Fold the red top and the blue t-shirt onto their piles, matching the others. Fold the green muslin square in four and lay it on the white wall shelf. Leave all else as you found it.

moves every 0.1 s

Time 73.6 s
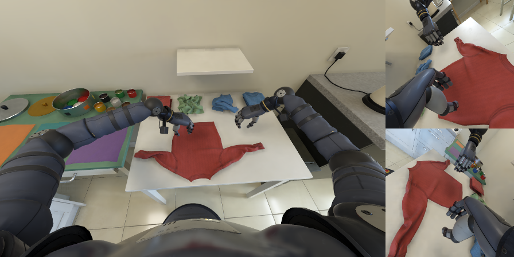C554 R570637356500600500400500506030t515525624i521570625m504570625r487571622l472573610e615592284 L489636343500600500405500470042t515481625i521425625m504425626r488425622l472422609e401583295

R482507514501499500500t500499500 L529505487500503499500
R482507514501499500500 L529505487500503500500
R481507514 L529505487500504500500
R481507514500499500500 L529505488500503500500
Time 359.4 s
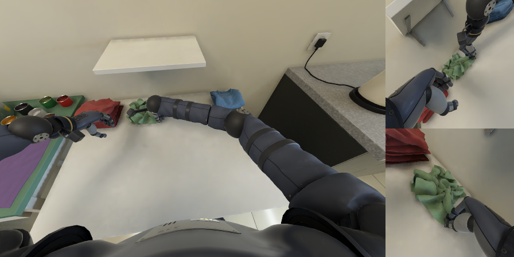C554 R454635365500600500467500594000t514541626i521550625m504548626r488547622l472549609e538582315 L410612331505598517473518405036t515479624i521428625m504428625r487428622l472425609e362553231

Rt503526490i498486494m501493496
Rt505539481i497479490m501489494
Rt506541478i497477488
R504500499m500489493
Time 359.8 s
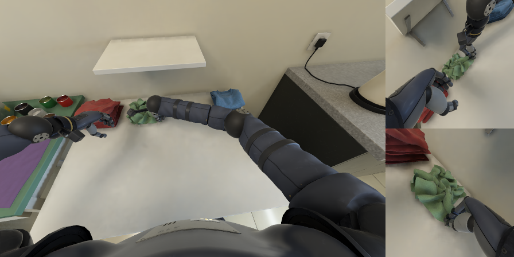C554 R454635365500600500467500594000t515545625i522549625m506547625r488547622l472549609e538582314 L410612331505598517473518405036t515479624i521428625m504428625r487428622l472425609e362553231

R511496494500499500500m499489494e514494506
R517491490500497500500
R519488488500496500500i496477488
R519488488500497500500
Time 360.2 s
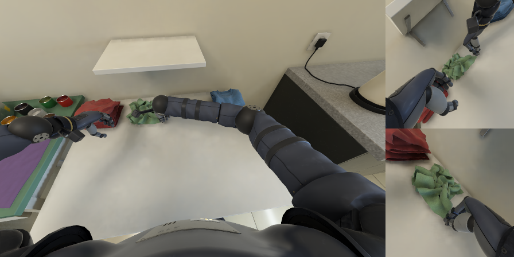C554 R461632361500600501463499593000t514546624i522550626m505548626r488547622l472549609e547580317 L410612331505598517473518405036t515479624i521428625m504428625r487428622l472425609e362553231

R518488488500497500500
R515490490t501497500i499500500m499503500r500504500l500504500
R509495495
R503499499499499499500l500503500
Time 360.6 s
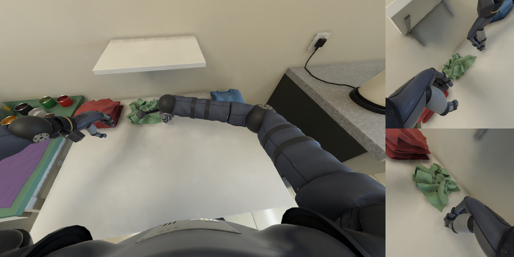C554 R466628358500600501461499592000t515543625i522552626m505549626r488549622l473552609e555579318 L410612331505598517473518405036t515479624i521428625m504428625r487428622l472425609e362553231

Rt500503498i500498499m499501499
Rt501510497i499495498m500498499
Rt501510497
Rt501506498i500496499m500499500
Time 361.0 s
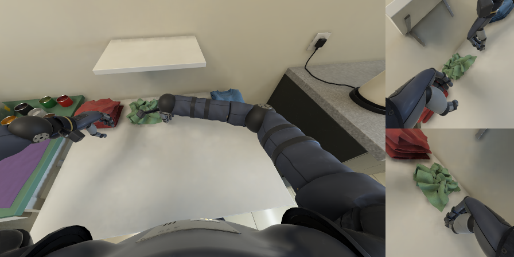C554 R466628358500600500461500592000t514544624i521552626m504550626r488551622l472553609e555579318 L410612331505598517473518405036t515479624i521428625m504428625r487428622l472425609e362553231

Rt501502499i500498499
Rt501501499i500498499m500500499
Rt500501499
Ri500501500
Ri500501500
Rt501504499m500499500
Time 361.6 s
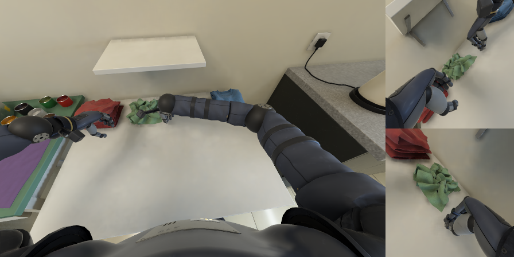C554 R466628358500600500461500592000t513541624i521549625m504550625r488551622l472553609e555579318 L410612331505598517473518405036t515479624i521428625m504428625r487428622l472425609e362553231

hold
hold
hold
Rt501503499
Ri501502500
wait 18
R497502499500496500500i501504501
R493504499500492501500t500498499i501506501m500504500r500504500l499504501
R492505499500491500500t500488500i501516502m500511501r500511501l499510501
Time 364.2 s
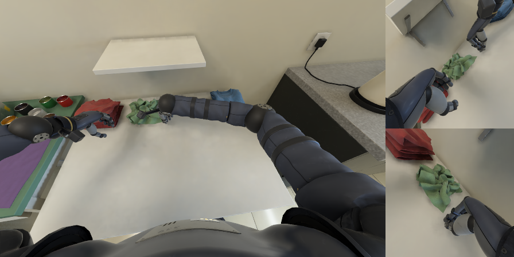C554 R464629357500600500455500589000t514541624i522550625m504550625r488551622l472553609e555580317 L410612331505598517473518405036t515479624i521428625m504428625r487428622l472425609e362553231

R492505500500491500500t500479500i501523501m500524503r500516500l500519500
R492504501500491500500t500480500m500516500r500519500l499517500
R493504501500491501500t501488500i499515499m500512499r500512499l501512499
R493504501500491501500i499505499r500508500l501506499e498497501
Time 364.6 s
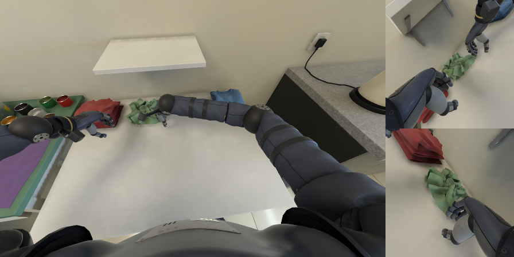C554 R461631358500600500444500583036t514520624i523572626m504570626r488571622l471573610e553580317 L410612331505598517473518405036t515479624i521428625m504428625r487428622l472425609e362553231

R494504502500491500500
R493504504i499499499
R493504506500498500500t500501500
R493504507
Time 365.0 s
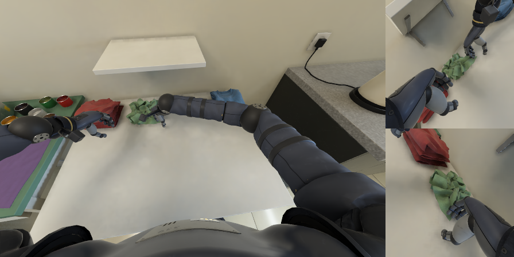C554 R458633359500600500437500578039t514519624i521574625m504573625r488574622l473575609e551579317 L410612331505598517473518405036t515479624i521428625m504428625r487428622l472425609e362553231

R493503509t501501500i500499500
R493502509
R493501509
R496502507
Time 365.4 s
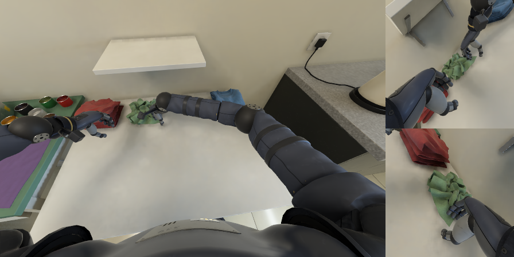C554 R455634363500600500437500577038t515520624i521573625m504573625r488574622l473575609e546579317 L410612331505598517473518405036t515479624i521428625m504428625r487428622l472425609e362553231

R497502504
R499503502
R500504501
R500503500
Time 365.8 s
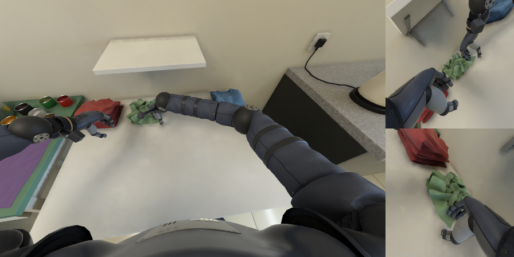C554 R454636364500600500437500577037t515520624i521572625m504572625r488574622l473575609e545580317 L410612331505598517473518405036t515479624i521428625m504428625r487428622l472425609e362553231

Rm500501500
Ri499501500
hold
Rt500504500i500497500m500497500r500495500l500495500
R500502500i500496500m500496500
R499502501t500504500r500494500l500495500
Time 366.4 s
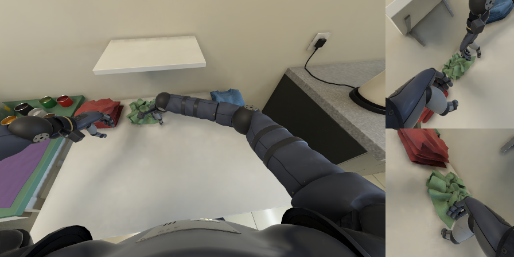C554 R454636365500600500437500577033t515522624i521570625m504570625r488570622l472572609e544580317 L410612331505598517473518405036t515479624i521428625m504428625r487428622l472425609e362553231

R499502502t500504500i500496500m500496500r500494500l500495500
R498502502t500504500i500496500m500496500r500494500l500495500
R498502502t500504500i500496500m500496500r500494500l500495500
R499502502t500505500i500496500m500496500r500494500l500495500
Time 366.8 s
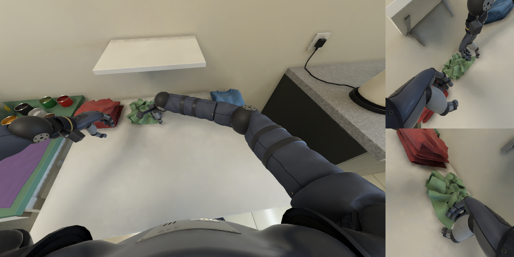C554 R453636365500600500437500578026t515525624i521566625m504566625r488563622l472566609e543579316 L410612331505598517473518405036t515479624i521428625m504428625r487428622l472425609e362553231

R499502503t500505500i500496500m500496500r500494500l500495500
R499502503t500506500i500496500m500496500r500494500l500495500
R499502503t500506499i500496500m500496500r500494500l500495500
R498503502t500506499i500496500m500496500r500494500l500495500
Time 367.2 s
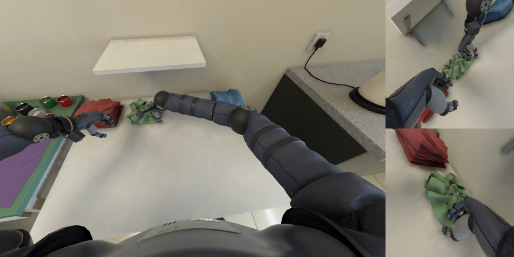C554 R452636366500600500437500577018t515528625i521561625m504561625r488556622l472560609e542579316 L410612331505598517473518405036t515479624i521428625m504428625r487428622l472425609e362553231

R498503502t500506499i500496500m500496500r500494500l500495500
R498502502t500504500i500496500m500496500r500494500l500495500
R499502502t500504500i500496500m500496500r500494499l500495500
R499502502t500504500i500496500m500496500l501495500
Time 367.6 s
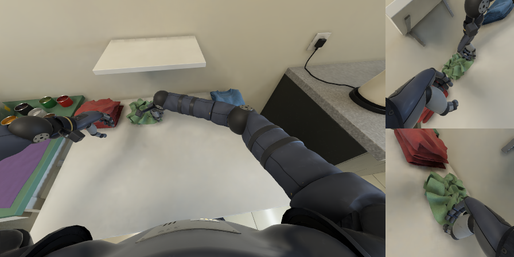C554 R452636367500600500437500578008t515533624i521556625m504556625r487550622l472555609e541579316 L410612331505598517473518405036t515479624i521428625m504428625r487428622l472425609e362553231

Rt500505500i500496500m500496500l501495500
Rt500505500i500496500m500496500
Rt500506500i500496500m500496500
Rt500507500i500496500m500495501
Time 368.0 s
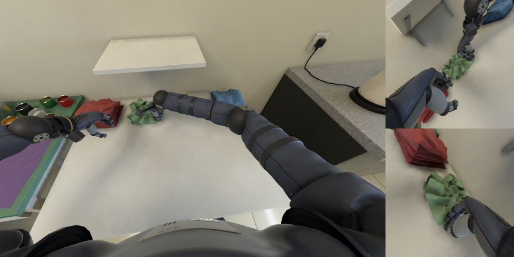C554 R451635368500600500437500577000t515536625i521552626m504551625r487547621l473549609e540579316 L410612331505598517473518405036t515479624i521428625m504428625r487428622l472425609e362553231

Rt500508499i500495499m500495500
Rt500509499
Rt500508499
Ri500499500
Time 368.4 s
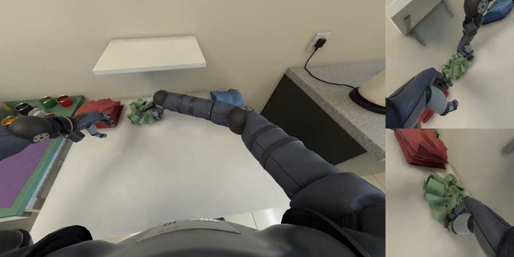C554 R451635368500600500437500577000t514540626i521549625m504547626r487547621l473549609e540579316 L410612331505598517473518405036t515479624i521428625m504428625r487428622l472425609e362553231

Rt502517494i499491497m501495498
R503502500t504530485i498484492m501492495
R507499497t506539477i497479489m501489493
R511495493i497478489m501490494 L500500500
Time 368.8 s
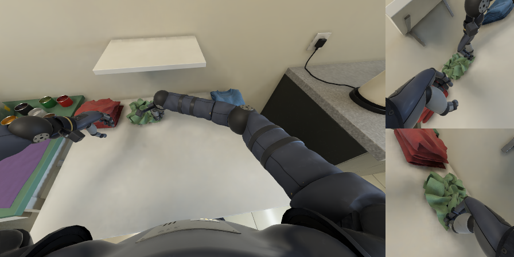C554 R453635367500600500437500578000t514547623i522550625m504546625r487547621l473549609e542579316 L410612331505598517473518405036t515479624i521428625m504428625r487428622l472425609e362553231

R513492490t506533480
R515490490
R516489490
R515490490e520493504
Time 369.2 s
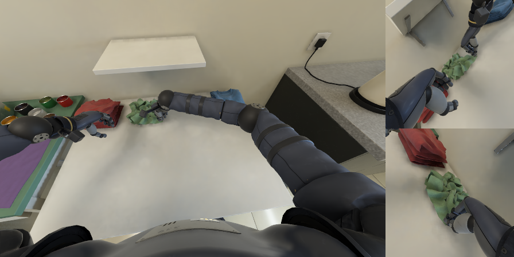C554 R459631363500600500437500578000t514547623i522549625m504547625r487547621l473549609e551579318 L410612331505598517473518405036t515479624i521428625m504428625r487428622l472425609e362553231

R513491491t501496501i499501500m500504500r500504500l500504500e517494503
R511493493
R506496496
Rt502514494i499490496m500498499
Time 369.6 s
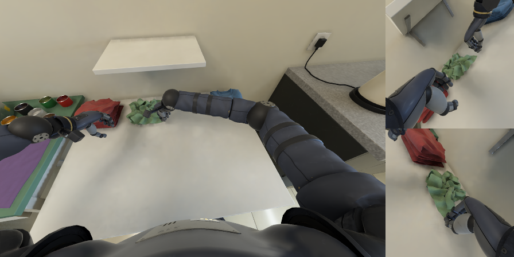C554 R463628360500600500437500578000t514545624i521553626m504549625r487550621l473552609e556577318 L410612331505598517473518405036t515479624i521428625m504428625r487428622l472425609e362553231

hold
Rt501507497i500493498m499499500
Rt500498500i500498499m499501500
Rm500502500
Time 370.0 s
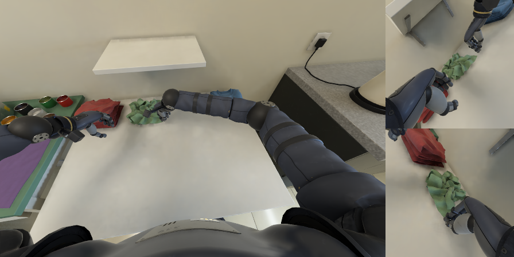C554 R463628360500600500437500578000t514547623i523552626m503549625r487550621l473553609e556577318 L410612331505598517473518405036t515479624i521428625m504428625r487428622l472425609e362553231

Rt500497500i499499500m500502501
Rt500500499
Rt501502499i500501500
Rt501504499m500499500
R500501500500499500500t501502499i501502500m500500499r500502501l499502500
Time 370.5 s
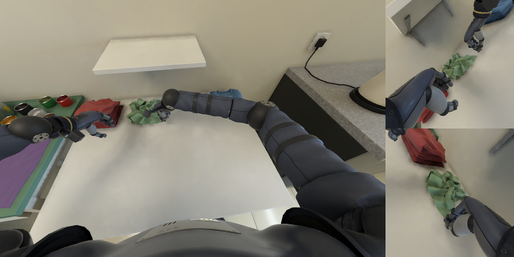C554 R463628360500600500437500577000t513542623i522549625m503551626r487551621l473553609e556577318 L410612331505598517473518405036t515479624i521428625m504428625r487428622l472425609e362553231

R500503500501496500500t501493500i502511502m499508500r500509501l499508501
R499505500501494501500t501482501i501519503m499513501r500514500l499513501
R498506501501493501500t501479501i501524502m500520501r500516500l500515500
R498505501500493501500i500518500m501513499r500510499l500510500
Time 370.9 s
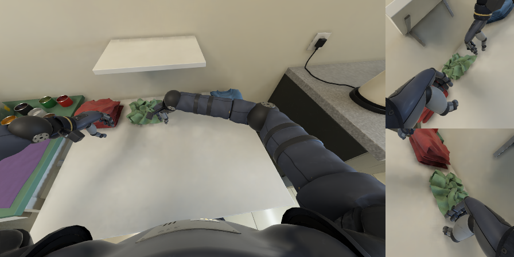C554 R462631360499600501430499571027t514525624i523567629m502567626r487566622l472567610e557578318 L410612331505598517473518405036t515479624i521428625m504428625r487428622l472425609e362553231

R497505502500493501500i499509498m501509499r500509500l501508499
R496504502501493501500t501498500i499503498l501506500
R496504502501493501500t501500500m501501500
R495504503500494500500i499500499l500502500
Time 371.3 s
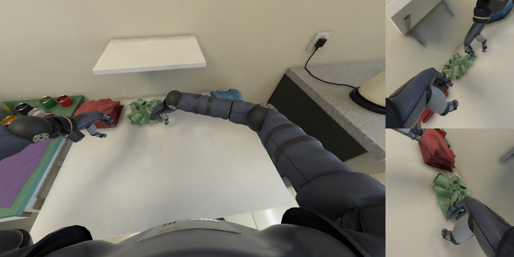C554 R461633361498600502423497564036t514521624i522572626m504572625r487572622l473574610e556579318 L410612331505598517473518405036t515479624i521428625m504428625r487428622l472425609e362553231

R493504505500497500500
R492503506t501501500
R491503507
R490502509
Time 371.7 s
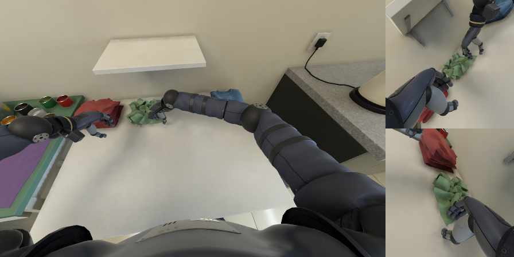C554 R457634363498600501422498563035t515522624i521572626m504572625r487572622l472574609e552579317 L410612331505598517473518405036t515479624i521428625m504428625r487428622l472425609e362553231

R489501509
R489500509
R491500507
R494501505
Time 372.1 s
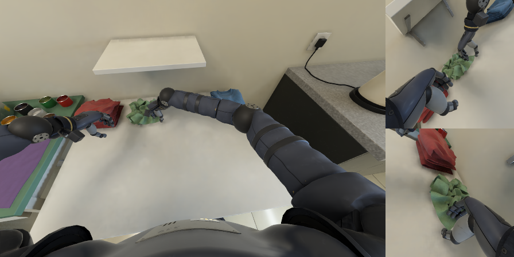C554 R453634367498600501422498563035t515522624i521572626m504571625r487572622l472574609e545579317 L410612331505598517473518405036t515479624i521428625m504428625r487428622l472425609e362553231

R497502503
R499503501
R500504500
R500504500
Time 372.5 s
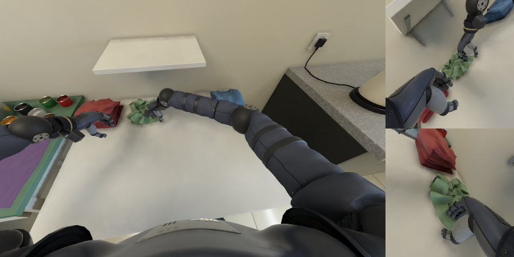C554 R452635368498600502422497563035t515522624i521572626m504571625r487572622l472574609e543579317 L410612331505598517473518405036t515479624i521428625m504428625r487428622l472425609e362553231

R500503500
hold
Rt500501501
hold
R502503499
R504504497
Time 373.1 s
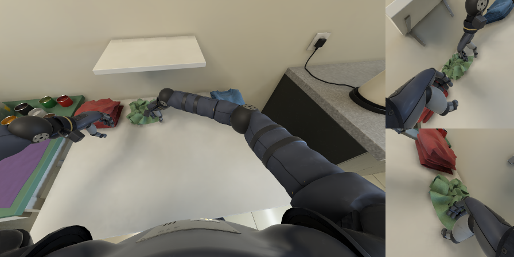C554 R452635368498600502422497563035t515522625i521572626m504571625r487572622l472574609e543579317 L409612331505598517473518405036t515479624i521428625m504428625r487428622l472425609e362553231

R506504495
R509504492
R512503491499500499500t500496500e515499502
R513503490t500495500
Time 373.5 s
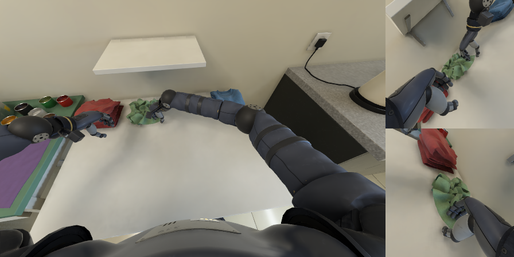C554 R455635365498600501422498563030t515526624i521572626m504571625r487572622l472574609e548579317 L410612331505598517473518405036t515479624i521428625m504428625r487428622l472425609e362553231

R512503490t500494501
R512503490t500494501
R512503491499500499500
R512503490t500494501
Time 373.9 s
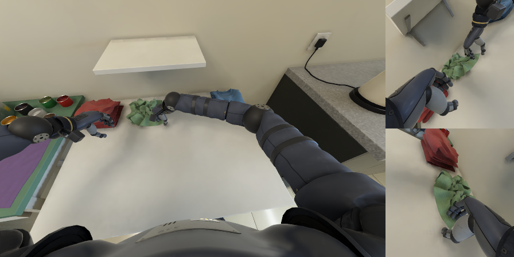C554 R460635361499600501422499563033t515524624i521572626m504571625r487572622l472574609e554580318 L410612331505598517473518405036t515479624i521428625m504428625r487428622l472425609e362553231

R511503491
R509503493
R507501495
R504495497t500496500
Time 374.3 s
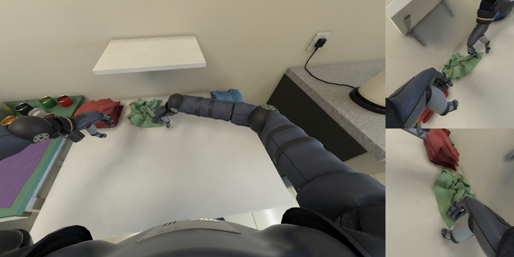C554 R463635358499600500422499563036t515521625i521572626m504571625r487572622l472574609e558580317 L410612331505598517473518405036t515479624i521428625m504428625r487428622l472425609e362553231

R502492499
Rt500501500
R500498500t500503500
hold
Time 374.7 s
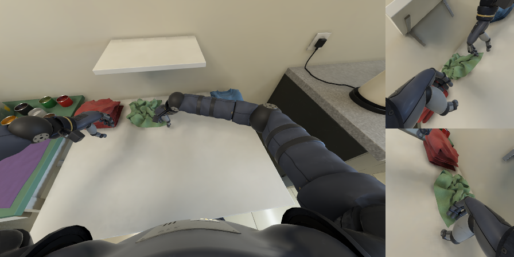C554 R463633358499600500422499563037t515520625i521572626m504571625r487572622l472574609e559579318 L410612331505598517473518405036t515479624i521428625m504428625r487428622l472425609e362553231

hold
R497499501500493500500
R494499502500486500500
R493498503501484501500
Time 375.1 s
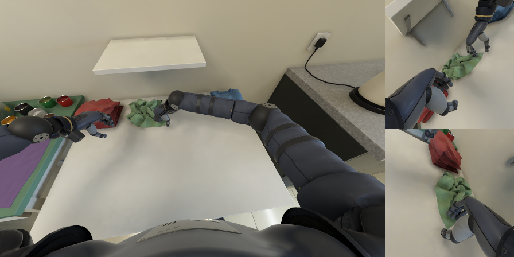C554 R462633358500600500416500554036t515521625i521572626m504571625r487572622l472574609e558578318 L410612331505598517473518405036t515479624i521428625m504428625r487428622l472425609e362553231

R494499503501484501500
R494499503500483501500
R495499502500483501500
R496500502500483501500
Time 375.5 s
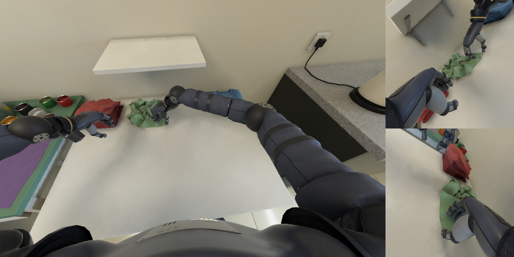C554 R460633360498600500406498535036t515521625i521572626m504571625r487572622l472574609e554579318 L410612331505598517473518405036t515479624i521428625m504428625r487428622l472425609e362553231

R496500502500484501500
R497502502500489501500
R498504502501494500500
R498508501e494500500
